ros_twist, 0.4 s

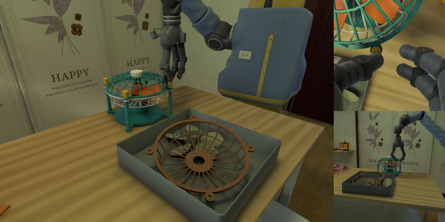R 646 -181 173, -6 -1 -100, -100 -7 6, 20, tips 0 -20 173, 15 23 178, -15 22 178. Base. Camera 1295 236 384, -75 -51 -43, -56 83 -1

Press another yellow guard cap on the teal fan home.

twist: {linear: {x: -0.009, y: -0.011, z: 0.070}, angular: {x: -0.01, y: 0.00, z: 0.06}}
gripper: {position: 0.032}
thumb: {thumb_x: 0.000, thumb_y: -0.009, thumb_z: 0.007}
index: {index_x: 0.000, index_y: 0.000, index_z: 0.000}
middle: {middle_x: 0.000, middle_y: 0.000, middle_z: 0.000}
cmd_vel: {linear: {x: 0.000, y: 0.000}, angular: {z: 0.000}}
